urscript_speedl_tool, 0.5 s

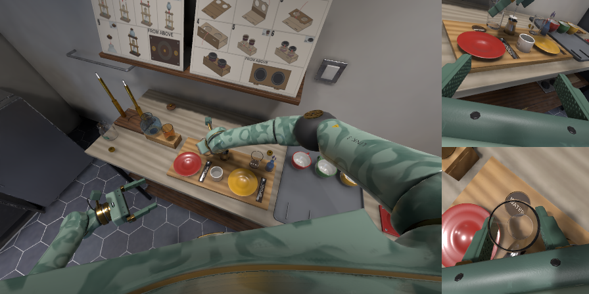R -69 626 444, -30 82 49, 85 0 53, 52. L -269 605 211, 81 19 56, 58 -12 -81, 110. Base. Camera 724, 0 82 57, 100 0 0

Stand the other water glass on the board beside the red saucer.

speedl(in_tool([0.042, 0.001, 0.055, 0.00, 0.00, 0.00]), a=5) # right
rq_move(152) # right
speedl(in_tool([0.000, 0.000, 0.000, 0.00, 0.00, 0.00]), a=5) # left
rq_move(0) # left
set_base([0.000, 0.000, 0.000])
